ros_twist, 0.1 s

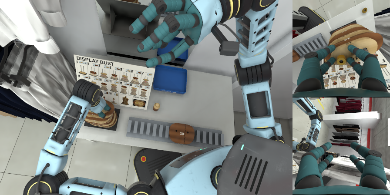R 366 141 767, -12 96 -25, -2 25 97, 44, tips 19 -30 131, 19 30 131, -19 30 131, -19 -30 131. L 442 293 270, 0 0 -100, 79 61 0, 28, tips 19 23 131, 19 -22 131, -19 -23 131, -19 23 131. Base. Camera 203 226 1006, 28 -20 -94, -35 -93 9

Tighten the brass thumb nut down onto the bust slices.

right_twist: {linear: {x: 0.000, y: 0.000, z: 0.000}, angular: {x: 0.00, y: 0.00, z: 0.00}}
right_gripper: {position: 0.045}
right_thumb: {thumb_x: 0.000, thumb_y: 0.000, thumb_z: 0.000}
right_index: {index_x: 0.000, index_y: 0.000, index_z: 0.000}
right_middle: {middle_x: 0.000, middle_y: 0.000, middle_z: 0.000}
right_ring: {ring_x: 0.000, ring_y: 0.000, ring_z: 0.000}
left_twist: {linear: {x: -0.023, y: -0.038, z: 0.001}, angular: {x: 0.01, y: -0.01, z: 2.28}}
left_gripper: {position: 0.031}
left_thumb: {thumb_x: 0.000, thumb_y: 0.000, thumb_z: 0.000}
left_index: {index_x: 0.000, index_y: 0.000, index_z: 0.000}
left_middle: {middle_x: 0.000, middle_y: 0.016, middle_z: -0.003}
left_ring: {ring_x: 0.000, ring_y: -0.017, ring_z: -0.003}
cmd_vel: {linear: {x: 0.002, y: 0.000}, angular: {z: -0.01}}
